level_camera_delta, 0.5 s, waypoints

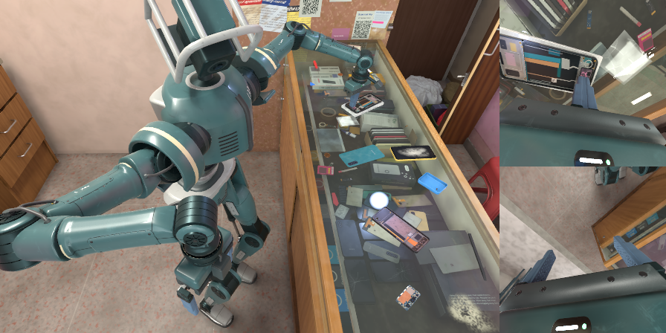R -87 621 287, 0 100 0, 49 0 87, 110. L 436 848 1195, -1 100 0, -83 -1 -55, 0. Base. Camera 882, -1 72 70, 100 2 0

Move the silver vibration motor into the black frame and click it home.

R499500500 L497477454500519500513 B500500500
